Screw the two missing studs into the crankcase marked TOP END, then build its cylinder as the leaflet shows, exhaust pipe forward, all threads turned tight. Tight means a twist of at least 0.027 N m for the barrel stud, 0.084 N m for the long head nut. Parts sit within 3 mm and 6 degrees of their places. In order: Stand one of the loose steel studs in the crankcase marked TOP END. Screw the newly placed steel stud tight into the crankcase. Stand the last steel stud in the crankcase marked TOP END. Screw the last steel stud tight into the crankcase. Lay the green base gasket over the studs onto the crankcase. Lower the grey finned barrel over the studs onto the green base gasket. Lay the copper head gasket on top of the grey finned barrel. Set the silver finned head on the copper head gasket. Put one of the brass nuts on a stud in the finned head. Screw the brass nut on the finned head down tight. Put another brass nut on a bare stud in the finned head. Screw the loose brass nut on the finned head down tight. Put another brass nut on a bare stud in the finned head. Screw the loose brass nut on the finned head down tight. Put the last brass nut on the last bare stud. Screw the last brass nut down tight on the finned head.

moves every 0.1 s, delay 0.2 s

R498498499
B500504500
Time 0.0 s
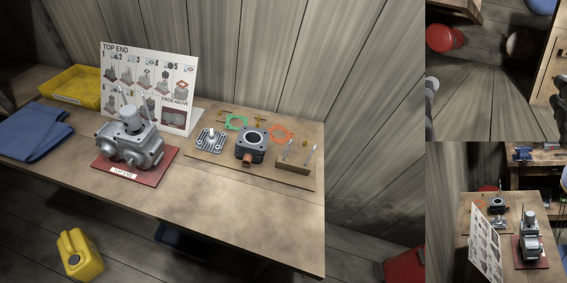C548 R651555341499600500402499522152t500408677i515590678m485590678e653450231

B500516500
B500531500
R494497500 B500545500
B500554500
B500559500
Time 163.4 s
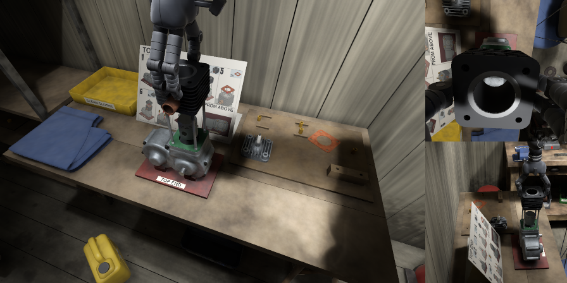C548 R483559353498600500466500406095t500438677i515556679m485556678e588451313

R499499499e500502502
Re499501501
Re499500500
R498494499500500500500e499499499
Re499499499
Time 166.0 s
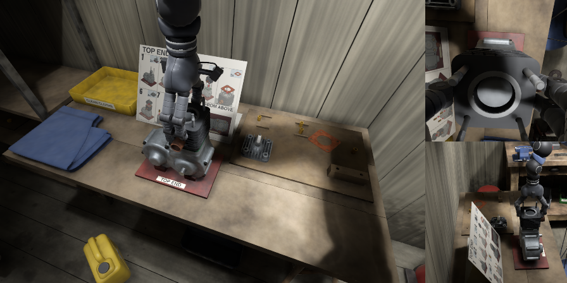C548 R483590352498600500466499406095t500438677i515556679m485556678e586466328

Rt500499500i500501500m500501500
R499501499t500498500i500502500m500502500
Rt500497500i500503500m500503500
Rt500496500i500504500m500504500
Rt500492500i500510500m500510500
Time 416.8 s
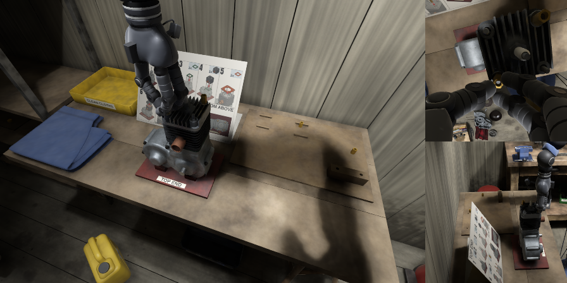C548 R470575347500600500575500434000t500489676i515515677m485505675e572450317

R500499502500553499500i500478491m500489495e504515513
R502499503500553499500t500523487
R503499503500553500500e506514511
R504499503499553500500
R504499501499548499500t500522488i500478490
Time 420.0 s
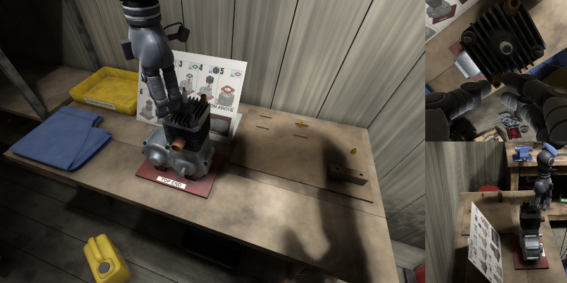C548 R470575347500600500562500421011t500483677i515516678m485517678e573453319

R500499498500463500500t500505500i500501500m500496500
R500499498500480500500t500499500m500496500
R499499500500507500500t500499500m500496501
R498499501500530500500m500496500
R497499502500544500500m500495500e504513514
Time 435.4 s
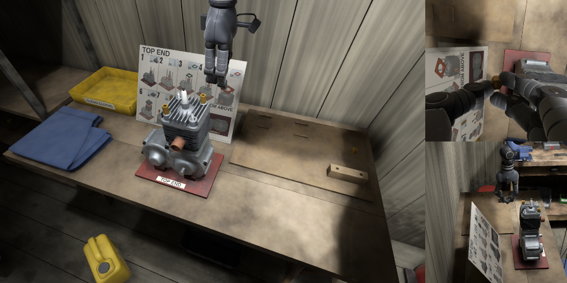C548 R501573376500600500470500405000t500486676i515512679m485502675e597466324

R454484483500497500500e463478491
R461493485500497501500e471490498
R471503489
R484509494500498501500
R493510497
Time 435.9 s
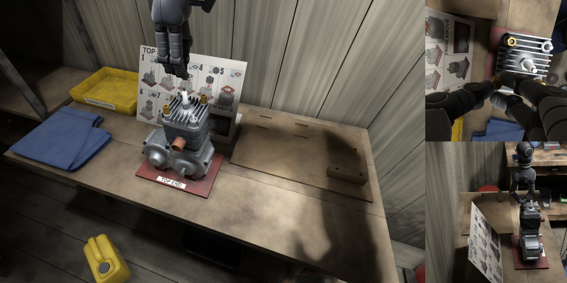C548 R478563368501600500476500403000t500486676i515512679m485502675e578456322

R498506498
hold
hold
hold
R502503497
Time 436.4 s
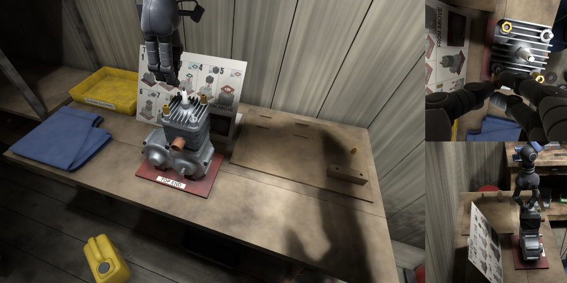C548 R474567366500600500478500403000t500486676i515512679m485502675e575458323

R505506496
R504507496
R501506498
R499504499500500499500
R498502499
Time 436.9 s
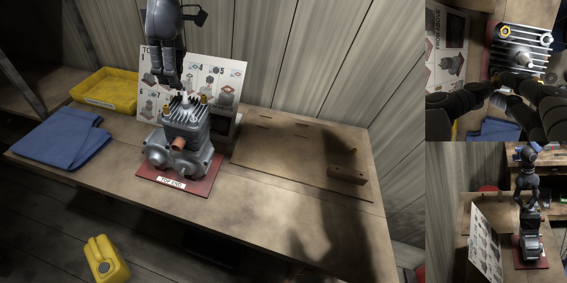C548 R475569365500600500478500403000t500486676i515512679m485502675e577459324

hold
R499500499t500507497i500484493
hold
hold
hold
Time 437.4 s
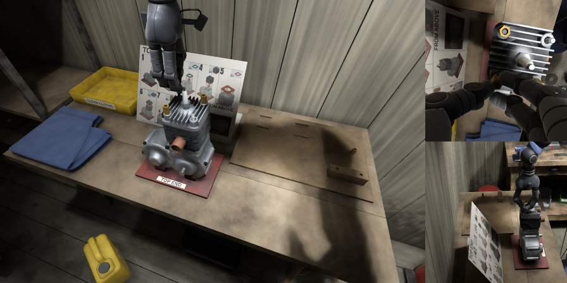C548 R475570365500600500478500403000t500486676i515512679m485502675e577459325

R498500498500501500500
R498501498
R499502499
R499502499
R499502499
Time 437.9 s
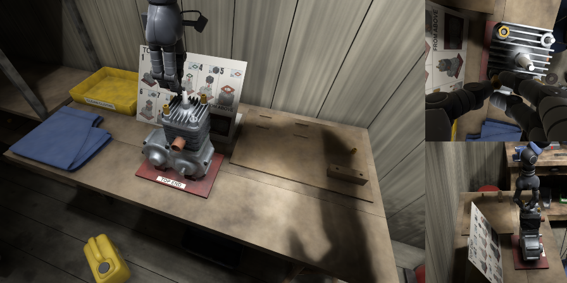C548 R475571364500600500477500403000t500486676i515512679m485502675e577460325

R499501499
hold
hold
R498502499t500509496i500483492m500498499
R498504499t500511496i500482492m500496499
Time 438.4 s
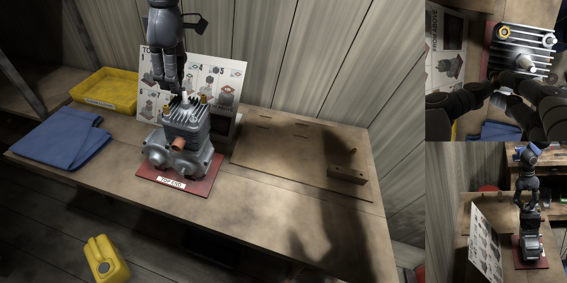C548 R475572364500600500477500403000t500486676i515512679m485502675e577460326

R499504499m500496498
R499502499500502500500i500481491
R499501500499516500500t500512495
R499500500499532500500e503510508
R500500501499545500500
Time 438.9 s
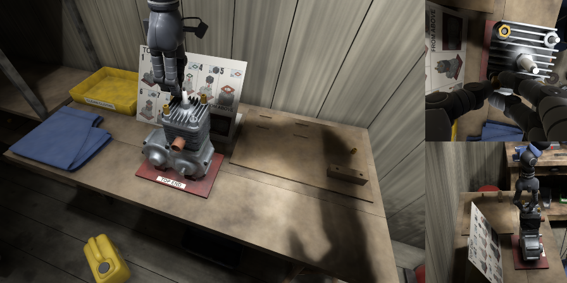C548 R475574365500600500474500403000t500486676i515512678m485500674e577461326

R501499500500550499500
R501499500500552499500e505515510
R501499500500551499500
R502499499499550500500
R502499499499551500500e506515509
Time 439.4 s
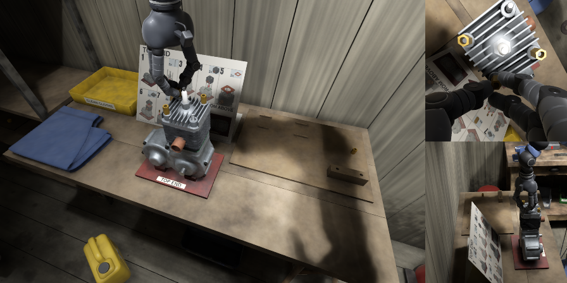C548 R476574366500600500411500454000t500486676i515511678m485500674e579468331

R501499498500551499500
R501499497500549499500e501506504
R500499497499547500500t500512495i500483492e501496497
R500499497499539500500t500506498i500491497m500499500e499490493
R499498497500528499500t500499500i500501500m500501500e497487492
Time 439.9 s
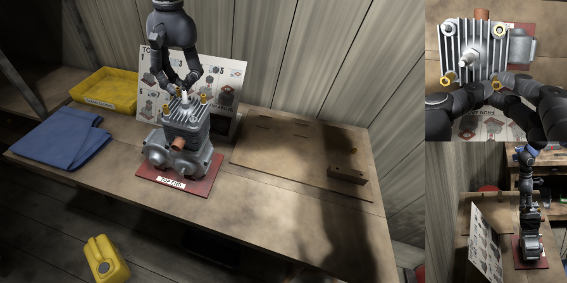C548 R477574366500600500409500541000t500486676i515511678m485499674e582474334

R498498498500517500500t500498500i500501500m500502500e497490494
R498499498500507500500t500497500i500502500m500503500
Rt500497499i500503499m500505500
Rt500494500i500507500m500513502
Rt500494500m500514503
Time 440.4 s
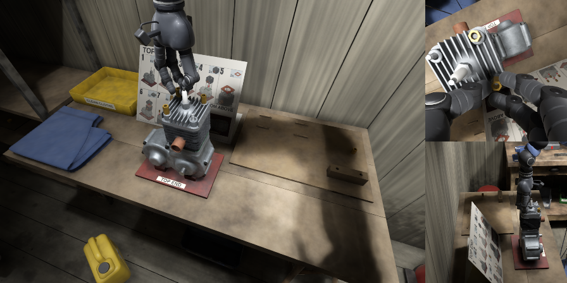C548 R478574365500600499430500571002t500483677i515514679m485502674e581468331

Rt500497500i500504500m500513503
R499499499500498500500t500501500m500508503
R498499500500485500500t500502500m500505502
R498499500501469500500m500503501
R497499500501457500500e494488492
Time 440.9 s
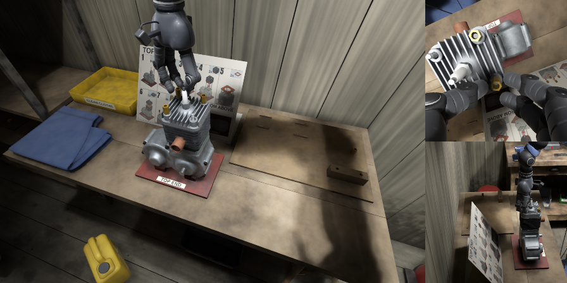C548 R478574365500600499428500569017t500478677i515519678m485517677e581468331

R497499500501452500500
R496498500500449500500e492486490
R496499500500448500500e492486490
R496498500501448500500t500505500i500495500m500495500e492486489
R496499499501447500500e492486489
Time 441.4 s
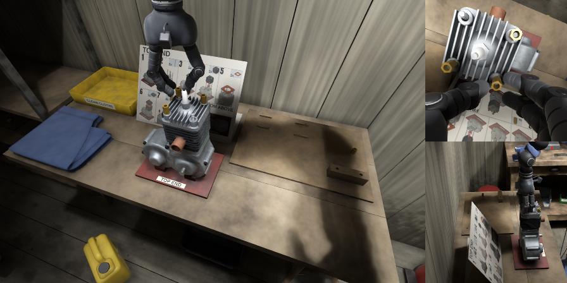C548 R477574366500600499400500495017t500479677i515519678m485519678e578462327

R496499498500448500500t500505500i500495500m500495500e491486489
R496499497500448500500t500505500i500495500m500495500e491485488
R496499497501448501500t500502500i500499500m500495500e492486488
R497498497501458501500t500500499m500495500
R498499497500475500500t500500499m500495500
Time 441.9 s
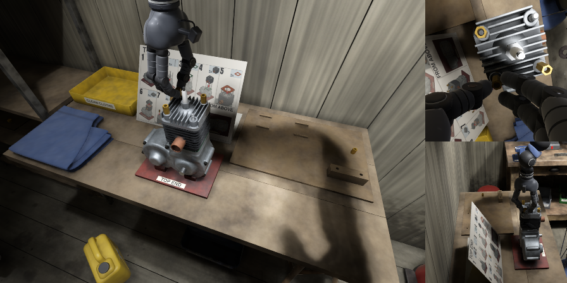C548 R475574365500600499445500416007t500484677i515515679m485513678e573454321

R499499499500502500500t500504499i500496499m500499500
R500499501500526500500t500510497i500492497m500496498
R501499502500542500500t500514495i500489496m500493496e508514512
R501500501499550500500t500513494i500488495m500492496
R501499500499553499500t500513494i500487495e508516514
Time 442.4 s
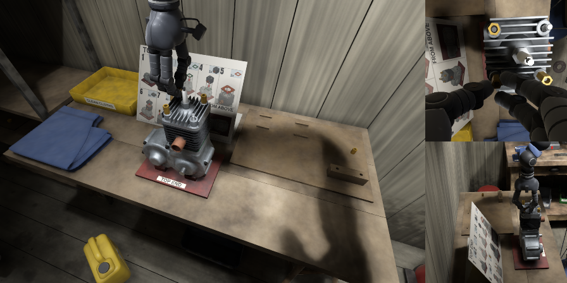C548 R476574366500600500451500413002t500486676i515514678m485508677e573453319

R502499500499553499500t500513494i500486494m500496498
R501499499500553499500t500513494i500485494e508516512
R502499498500553499500
R502499498500552499500e508515511
R501500497499552500500
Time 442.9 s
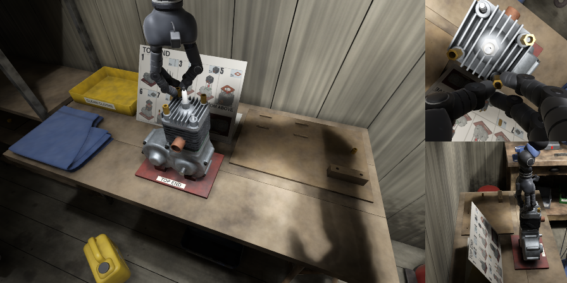C548 R477574366500600500401500489000t500488676i515514678m485502674e578460325

R501499497499549500500t500510495i500488495e507513509
R500499497500539500500t500504499i500495499m500499500e501503502
R499499498500525499500t500499500i500501500m500501500e496492494
R498499499500499499500t500498500i500502500m500502500
R497499500500474500500t500497500i500503500m500504500e493489492
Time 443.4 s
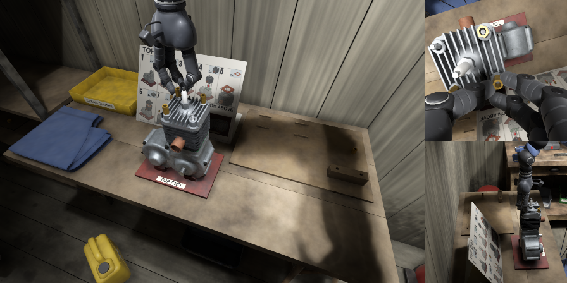C548 R478574365500600500424500565000t500487676i515515679m485502674e581466329

R496499501500457500500t500496499i500504499m500505500
R496499501501450500500t500493500i500504500m500512502e491486491
R495499500501448500500m500512503e491486490
R495498499501448501500t500497501i500501500m500511503e491485489
R496499499500447501500t500504501i500494500m500500503e490486488
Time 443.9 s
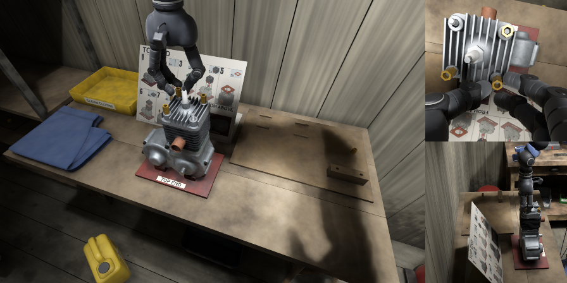C548 R477574366500600500401500513011t500481676i515519678m485510675e577460325

R496499498500447500500t500504500m500498501e490486488
R495499498501448500500t500505500e489487488
R495499497501448500500t500505500i500494500m500494500e489486488
R496498497501449500500t500505500i500499499e490486487
R498499497500461500500t500499500i500499499e492490490
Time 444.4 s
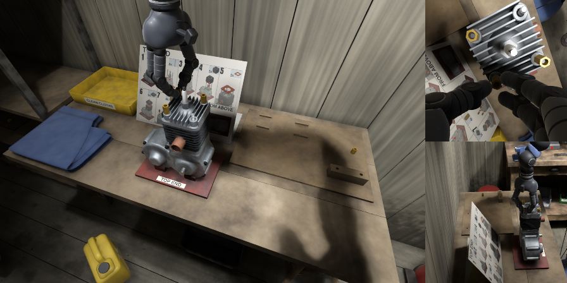C548 R476574366500600500432500427008t500483677i515515679m485514678e572451318

R498499498500477500500t500504498i500495498m500499499
R499499499500504500500t500509496i500490497m500495497
R500499501500528500500t500515494i500487496m500492496e508510510
R501500502500544500500t500509496i500491497m500496498
R501500501500550500500t500510496i500490496m500497499e511516516
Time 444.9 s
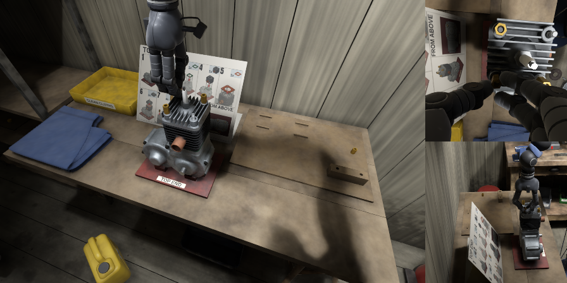C548 R475574365500600500462500407002t500485676i515513678m485507677e569447314

R501499500500552500500t500510495i500488495m500498499
R502499500499553500500t500512495i500487495m500497499e511517515
R502500499499553500500t500514494i500486494m500496498
R502499498499552499500t500513494i500485494e509516513
R502500498499552499500
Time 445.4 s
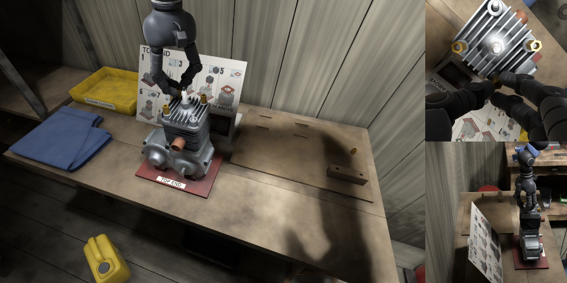C548 R477574366500600499404499473000t500487676i515514679m485502675e575455321

R501499497500552499500t500513494e507515512
R501499497500549499500t500510496i500488496
R500500497500538499500t500503499i500496499m500499500
R499500498499526500500t500499500i500501500m500501500e503509506
R499499499500513500500t500498500i500502500m500503500
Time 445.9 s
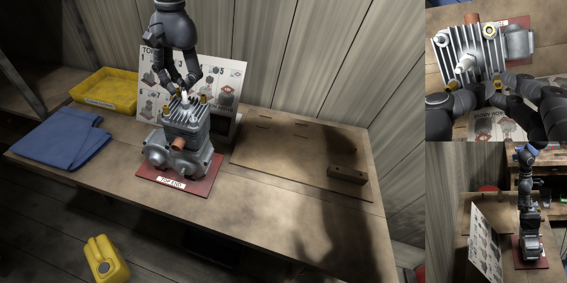C548 R478574366500600500419500558000t500488676i515514679m485501674e580462327

Rt500497500i500503500m500504500
Rt500496500i500504500m500505501
R498500499t500493500i500505499m500512502
Ri500503499m500512503
Rt500497500m500511502
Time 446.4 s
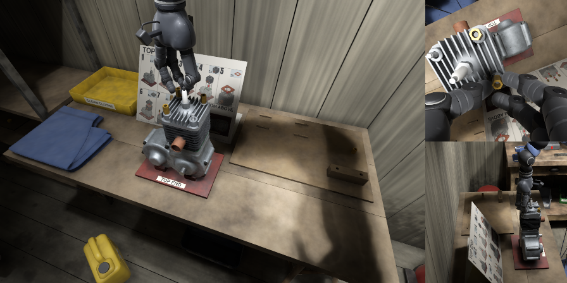C548 R478574365500600500430500571006t500483676i515518679m485506675e581464328

Rm500507502
R499499499500490500500
R498499500500473500500
R497499501500459500500e493490493
R495499501501452500500
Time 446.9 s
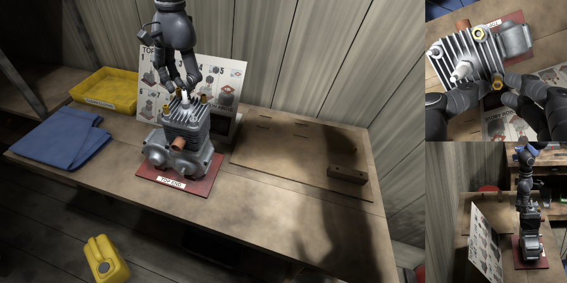C548 R478574365500600500423500564018t500479676i515520678m485518678e580464328

R495498500501449500500e490485490
R495498500501448500500e490485489
R495498499500448500500t500503500i500496500m500497500e490486489
R495499498500447500500t500504500i500495500m500496500e490486488
R496499498501447500500t500504500i500495500m500496500e489485488
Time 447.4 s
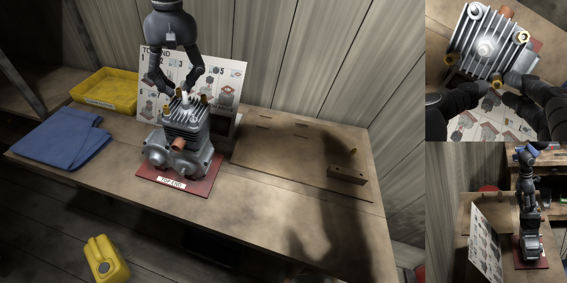C548 R477574366500600500402500481018t500479676i515520678m485519678e576457323

R496499497501447500500t500504500i500495500m500496500e490485487
R496499497500448500500t500504500i500495500m500496500e490486487
R497499497500457500500t500499500i500500499m500496500e492489489
R498499498500471501500t500499500i500501499m500496500
R499499499500496500500m500496500
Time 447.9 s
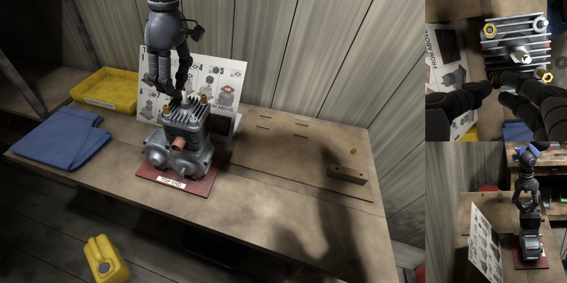C548 R475574365500600499457500410007t500484677i515515679m485513678e570449316

R500499501500522500500m500496500e505507507
R500499501500540500500t500503499i500498499m500498499
R501500501500549500500t500509497i500493498m500495498
R501500501500552500500t500515494i500489496m500492496e510517515
R502500500499552499500t500514494i500489496m500492496
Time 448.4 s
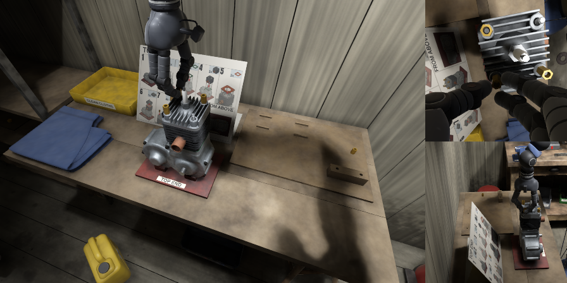C548 R476574366500600500438500421006t500483676i515516677m485508677e571449316

R502499499499552499500i500488496m500493497
R501499499499553499500t500511495i500488496e510517514
R502499498500553500500
R501499497500552499500e509515512
R501500497499551499500t500510496i500489496
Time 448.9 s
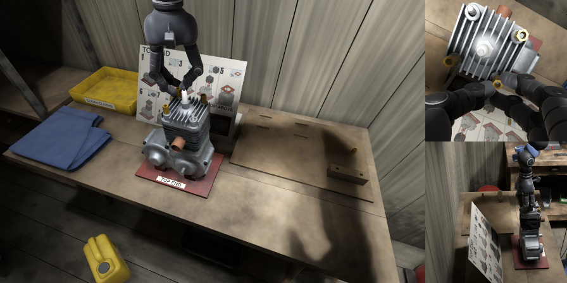C548 R477574366500600499400500504000t500488675i515514677m485501674e576458323

R500499497499541499500t500504498i500495498m500499499e505512509
R499499498500528500500t500499500i500501500m500501500
R498499499500504500500t500498500i500502500m500502500
R497499500500479500500t500497500i500503500m500503500e496494497
R496499500501460500500t500496500i500504500m500505500
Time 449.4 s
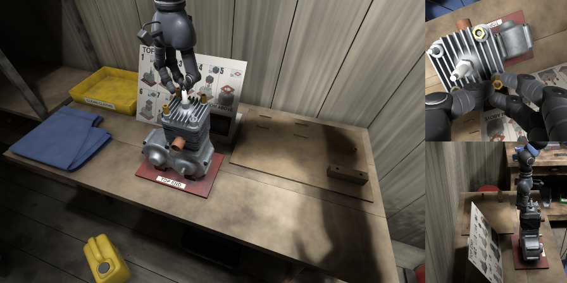C548 R478574365500600500427500568000t500486675i515515678m485502674e580464328

R496499500501451500500t500494500i500505500m500512502e491487490
R496500500501448500500t500494501i500503500m500513503e490487489
R496499500500448500500i500501500m500512503e490486489
R496498500500448500500t500503501i500496500m500500502e490486490
R495498499501447500500m500498501e490486489
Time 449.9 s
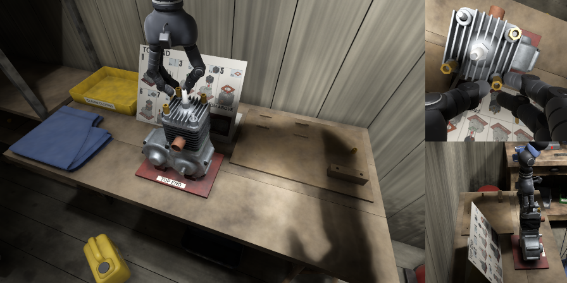C548 R477574366500600500400500498015t500479676i515520678m485513676e577458324

R495499498501447501500m500497501e489486488
R496499497501447500500t500505500i500496500m500496500e489485487
R497499496501448500500t500505500i500496500m500496500e489486487
R497499497500458500500t500505500i500499500m500495500e491489489
R498499498500473500500t500500499i500501500m500495500
